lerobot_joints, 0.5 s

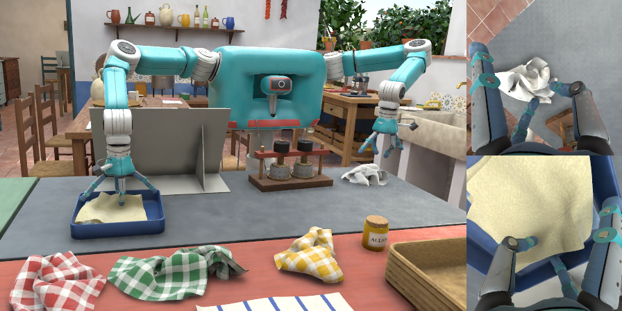R joints 65 84 -96 75 -73 58 -6, 421 -593 35, -1 0 -100, -100 -9 1, 30, tips 0 -22 123, 96 0 109, 0 22 123, -95 0 109. L joints 90 72 -101 119 -86 65 68, 387 289 117, -3 0 -100, 99 11 -3, 27, tips 0 20 123, 95 0 110, 0 -20 123, -96 0 109. Torso joints 474. Base. Camera 1489 -644 452, -91 32 -26, 32 95 4
{"right_j1.pos": 64.8, "right_j2.pos": 83.8, "right_j3.pos": -95.9, "right_j4.pos": 75.0, "right_j5.pos": -72.6, "right_j6.pos": 58.0, "right_j7.pos": -6.1, "right_grip.pos": 24, "right_thumb_x.pos": 0.0, "right_thumb_y.pos": -21.9, "right_thumb_z.pos": 123.3, "right_index_x.pos": 95.9, "right_index_y.pos": 0.0, "right_index_z.pos": 108.7, "right_middle_x.pos": 0.0, "right_middle_y.pos": 21.7, "right_middle_z.pos": 123.4, "right_ring_x.pos": -94.8, "right_ring_y.pos": 0.0, "right_ring_z.pos": 109.1, "left_j1.pos": 90.1, "left_j2.pos": 72.4, "left_j3.pos": -101.0, "left_j4.pos": 119.4, "left_j5.pos": -86.4, "left_j6.pos": 65.3, "left_j7.pos": 68.3, "left_grip.pos": 22, "left_thumb_x.pos": 0.0, "left_thumb_y.pos": 20.4, "left_thumb_z.pos": 122.9, "left_index_x.pos": 94.8, "left_index_y.pos": 0.0, "left_index_z.pos": 109.9, "left_middle_x.pos": 0.0, "left_middle_y.pos": -20.3, "left_middle_z.pos": 123.2, "left_ring_x.pos": -95.6, "left_ring_y.pos": 0.0, "left_ring_z.pos": 108.6, "t1.pos": 474.2, "forward.pos": 0.0, "left.pos": 0.0, "turn_left.pos": 0.0}

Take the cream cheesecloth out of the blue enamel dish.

{"right_j1.pos": 64.3, "right_j2.pos": 83.4, "right_j3.pos": -95.9, "right_j4.pos": 74.6, "right_j5.pos": -72.6, "right_j6.pos": 57.4, "right_j7.pos": -6.2, "right_grip.pos": 17, "right_thumb_x.pos": 0.0, "right_thumb_y.pos": -16.9, "right_thumb_z.pos": 123.3, "right_index_x.pos": 96.5, "right_index_y.pos": 0.0, "right_index_z.pos": 108.0, "right_middle_x.pos": 0.0, "right_middle_y.pos": 16.7, "right_middle_z.pos": 123.4, "right_ring_x.pos": -95.4, "right_ring_y.pos": 0.0, "right_ring_z.pos": 108.5, "left_j1.pos": 90.1, "left_j2.pos": 72.4, "left_j3.pos": -101.0, "left_j4.pos": 119.4, "left_j5.pos": -86.4, "left_j6.pos": 65.3, "left_j7.pos": 68.3, "left_grip.pos": 22, "left_thumb_x.pos": 0.0, "left_thumb_y.pos": 21.1, "left_thumb_z.pos": 122.6, "left_index_x.pos": 96.3, "left_index_y.pos": 0.0, "left_index_z.pos": 108.3, "left_middle_x.pos": 0.0, "left_middle_y.pos": -20.8, "left_middle_z.pos": 123.0, "left_ring_x.pos": -95.9, "left_ring_y.pos": 0.0, "left_ring_z.pos": 108.3, "t1.pos": 474.3, "forward.pos": 0.0, "left.pos": 0.0, "turn_left.pos": 0.0}
